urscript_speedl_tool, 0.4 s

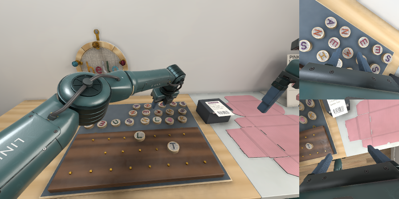R 358 184 260, 0 99 14, 100 -1 7, 110. L 47 342 498, -20 89 41, 91 1 41, 50. Base. Camera 413, 0 53 85, 100 0 0

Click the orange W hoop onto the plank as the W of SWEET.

speedl(in_tool([0.000, 0.000, 0.000, 0.00, 0.00, 0.00]), a=5) # right
rq_move(0) # right
speedl(in_tool([-0.037, 0.001, 0.068, 0.00, 0.00, 0.00]), a=5) # left
rq_move(140) # left
set_base([0.000, 0.000, 0.000])
